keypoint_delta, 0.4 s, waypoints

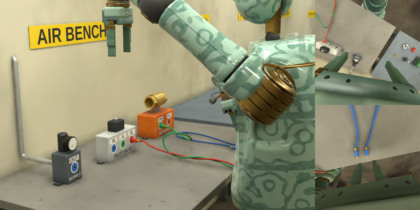R 323 488 1786, 31 94 -16, 48 -1 88, 29. L -109 130 1324, 0 100 0, -28 0 -96, 110. Base. Camera 1434, 0 22 98, 100 1 0

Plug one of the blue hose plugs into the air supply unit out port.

R509530510482500494497500484 L499500500 B500500500
